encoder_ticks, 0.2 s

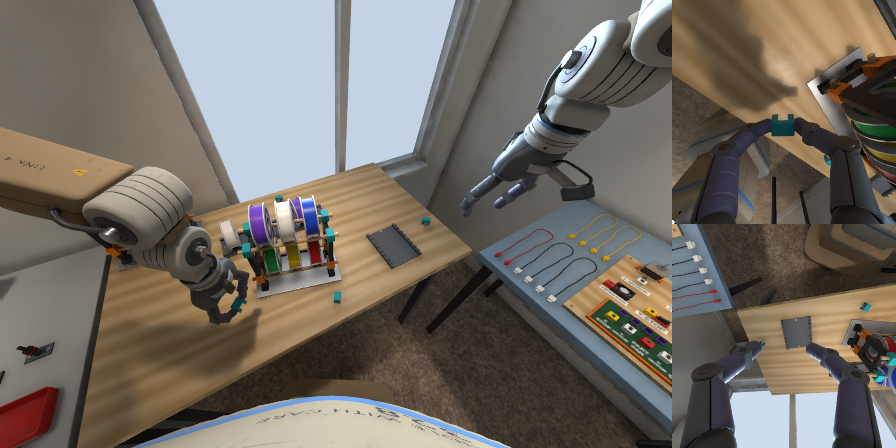R joints 137 33 -121 107 -72 26 53, 417 -271 1106, 17 0 -99, -28 96 -5, 52, tips 0 -34 146, 0 34 147. L joints 105 32 -116 134 -69 -9 -8, 294 225 916, 9 -1 -100, 95 -29 9, 19, tips 0 17 145, 0 -19 146. Torso joints 531. Base. Camera 99 2 1399, 67 2 -74, 3 -100 0
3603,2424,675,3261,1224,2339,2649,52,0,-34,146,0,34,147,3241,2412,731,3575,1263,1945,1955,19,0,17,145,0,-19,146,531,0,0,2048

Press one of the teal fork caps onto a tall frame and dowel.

3603,2424,675,3260,1224,2339,2648,52,0,-34,146,0,34,147,3300,2561,728,3560,1237,2018,1889,4,0,-16,125,0,29,113,531,0,0,2048
